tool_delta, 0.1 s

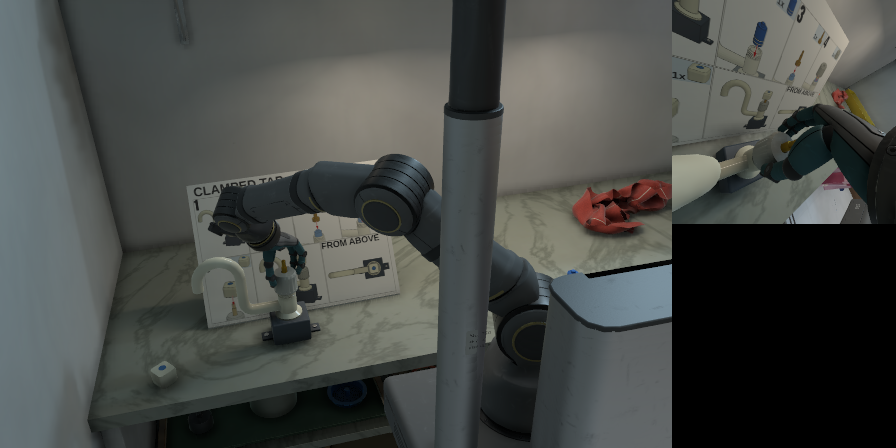R -133 604 964, -1 100 0, 64 0 77, 48, tips 13 8 104, 20 69 105, 6 69 105. Base. Camera 742, -3 46 89, 100 6 0

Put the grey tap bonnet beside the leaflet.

R498499501499499516493t500502500i500495500m500495500 B500500500
